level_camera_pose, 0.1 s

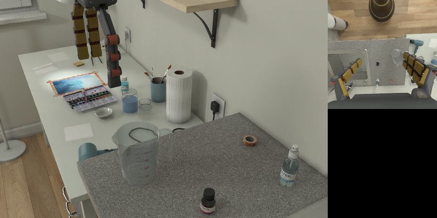R -113 251 545, 0 100 0, -46 0 89, 127. Camera 667, 0 52 85, 100 0 0
R472563386500600500454500589127

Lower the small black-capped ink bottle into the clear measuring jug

R479570388500600499454500589087
